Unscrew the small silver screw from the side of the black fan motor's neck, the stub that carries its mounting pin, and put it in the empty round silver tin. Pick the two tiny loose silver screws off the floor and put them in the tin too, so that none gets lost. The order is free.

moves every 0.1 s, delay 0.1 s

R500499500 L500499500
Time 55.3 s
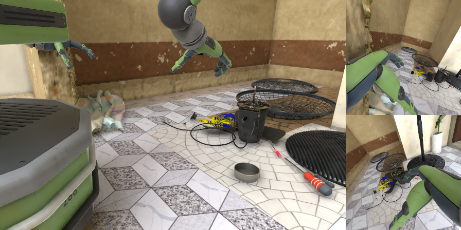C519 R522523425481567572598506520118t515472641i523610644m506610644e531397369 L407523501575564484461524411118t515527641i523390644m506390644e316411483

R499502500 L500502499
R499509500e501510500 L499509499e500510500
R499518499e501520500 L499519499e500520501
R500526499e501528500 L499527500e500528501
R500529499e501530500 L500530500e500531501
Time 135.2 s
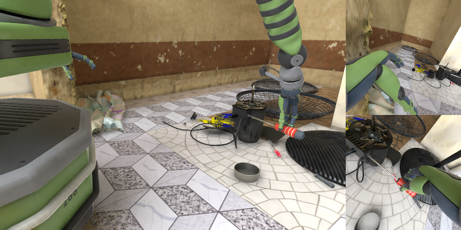C519 R596573432480597485572525565019t521567641i524602643m506600645e534441397 L408535501575564484461524411118t515527641i523390644m506390644e315423483

R494504497513500479500
R495505498514500478500e511535413
R497506499517500475500e503554409
R497509499520500471500
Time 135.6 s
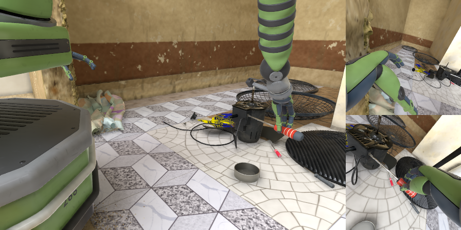C519 R594577431502600497575501566019t521567641i523603643m506600645e540444372 L408535501575564484461524411118t515527641i523390644m506390644e315423483

R498511500522500467500
R499512500524500465500
R501513500524500463500e470595454
R501517500526500460500e471588487
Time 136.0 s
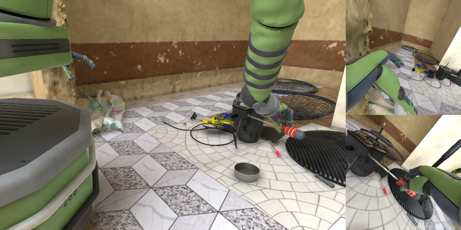C519 R596580432537591519568460561019t521567641i523602643m506600645e537466346 L408535501575564484461524411118t515527641i523390644m506390644e315423483

R502519502528500457500e469589515
R501520503527499459500e466587531
R499518505524498463500
R499515505520498469500 L499499499
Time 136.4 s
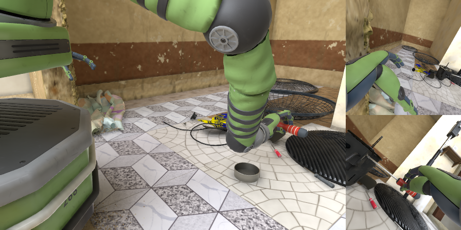C519 R600584434571559539542421544019t521567641i524602643m507601645e528493345 L408535501575564484461524411118t515527641i523390644m506390644e315423483

R499511505515498476500
R498508504511499483500
R498504503506499490500
R497501502502499497500 L500500500
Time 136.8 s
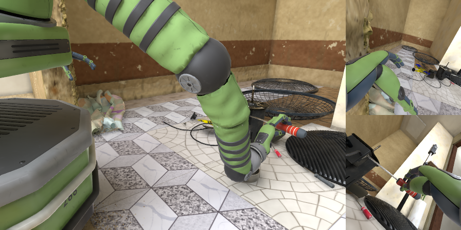C519 R601586435582533547520407531019t521567641i524602643m506600645e518512358 L407535501575564484461524411118t515527641i523390644m506390644e315423483

R497497500496500506500
R496494499491500513500
R497494497491500512500
R499495495494499508500
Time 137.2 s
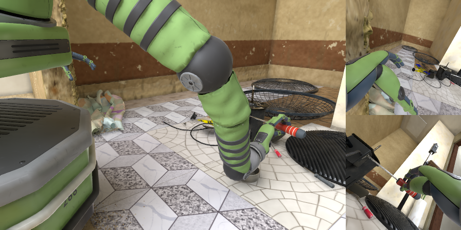C519 R600586435581536547523408532019t520567641i524602643m506600645e518511357 L408535501575564484461524411118t515527641i523390644m506390644e315423483

R500498495
R502497495498499503500
R500493496493500511500
R499488496486500521500 L499499500
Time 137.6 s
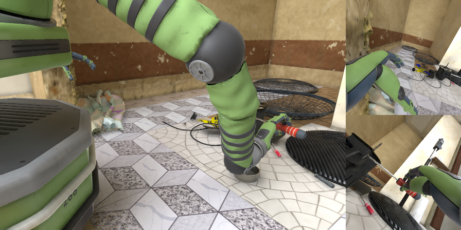C519 R600585434577545545529412537019t521567641i524602643m506600645e522506352 L408536501575564484461524411118t515527641i523390644m506390644e315423483

R497482496480500531500e530429465
R495479497476499537500
R494478498475499540500
R495476500475498541500 L500499499
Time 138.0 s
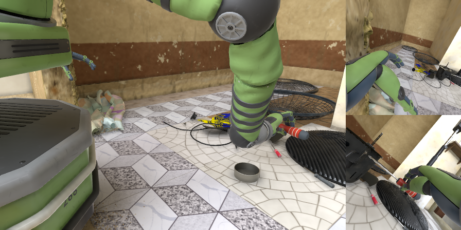C519 R599583431559574532554434553019t521567641i524602643m506600645e529489343 L407535501575564484461524411118t515527641i523390644m506390644e315423483

R496477501475499541500
R499477502476499539500
R501479503479500534500 L500499500
R505480503481501530500
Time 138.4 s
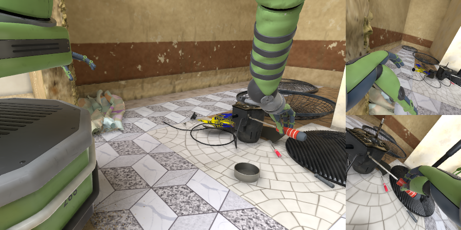C519 R596579430521597510572478566019t521567641i524602643m506600645e539459352 L408535501575564484461524411118t515527641i523390644m506390644e315423483

R507481504483501526500
R510481505484501525500
R512481506483501526500e481489595
R514481508483501526500
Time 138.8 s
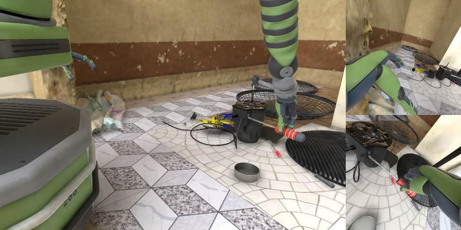C519 R595576430491599492574512567019t521567641i524602643m506600645e539441378 L408535501575564484461524411118t515527641i523390644m506390644e315423483

R513483508482501525500
R510486507484500521500
R505490506488500515500
hold
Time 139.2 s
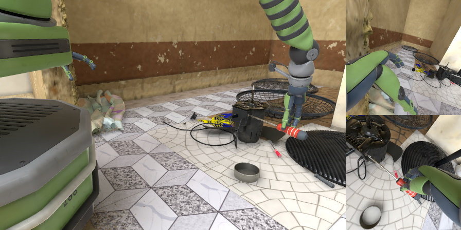C519 R597572431468592478568539562019t521567641i524602643m506600645e534447399 L408535501575564484461524411118t515527641i523390644m506390644e315423483

R500496502
R499498501
R499498502
R498498502
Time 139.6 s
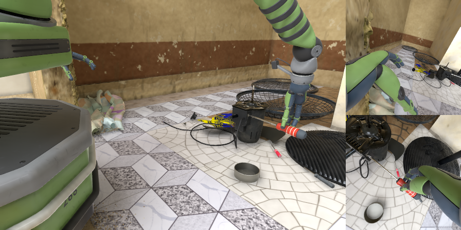C519 R597570432461588472565548560019t521567641i524602643m506600645e533453403 L407535501575564484461524411118t515527641i523390644m506390644e315423483

R498498503
hold
hold
hold
hold
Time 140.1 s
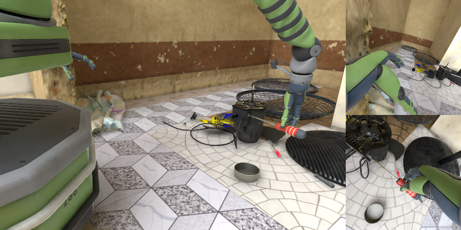C519 R597570432461588472565548559019t521567641i524602643m506600645e532453403 L408535501575564484461524411118t515527641i523390644m506390644e315423483

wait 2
R500499499
R501500498
R501500497
hold
R500499499
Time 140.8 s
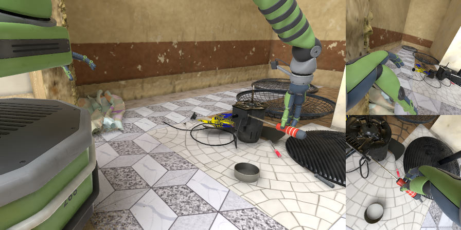C519 R597571432461588472565548560019t521567641i524602643m506600645e533454403 L407535501575564484461524411118t515527641i523390644m506390644e315423483

R499498501
R498498502
R498498502
hold
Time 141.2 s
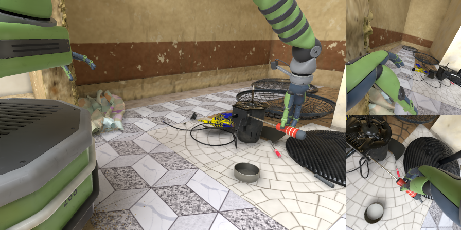C519 R597571432461588472565547560019t521567641i524602643m506600645e533454403 L408535501575564484461524411118t515527641i523390644m506390644e315423483

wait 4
R500498499
R501498498
hold
hold
R500499499
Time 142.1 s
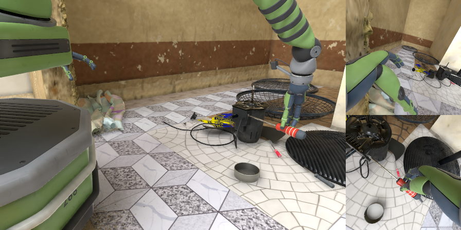C519 R597571432461588472565547560019t521567641i524602643m506600645e533453403 L408535501575564484461524411118t515527641i523390644m506390644e315423483

R499499501
hold
R499498502
R499498501
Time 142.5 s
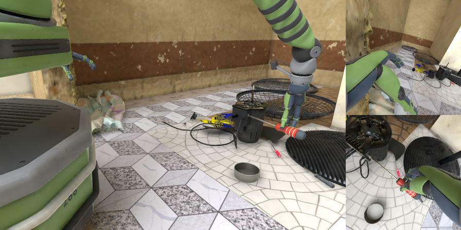C519 R597571432461588472565547560019t521567641i524602643m506600645e533454403 L408535501575564484461524411118t515527641i523390644m506390644e315423483

hold
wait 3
R499498501500500499500
R498498501501500498500
R497499501503500495500
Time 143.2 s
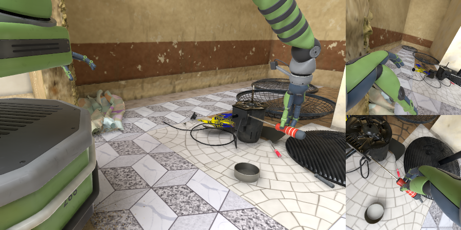C519 R597571432461588472565547560019t521567641i524602643m506600645e532453403 L408535501575564484461524411118t515527641i523390644m506390644e315423483

R496501499506500491500
R494504497510500485500
R492506495514500478500
R491507495516500475500
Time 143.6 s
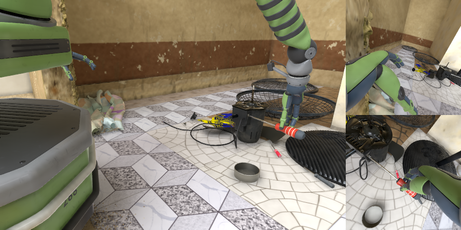C519 R596572432468592477568539562019t521567641i524602643m506600645e533447401 L408535501575564484461524411118t515527641i523390644m506390644e315423483

R490507495516500474500
R492507495515500475500
R493507496516500474500e514524413
R495508498518500471500e508546407 Le500501500
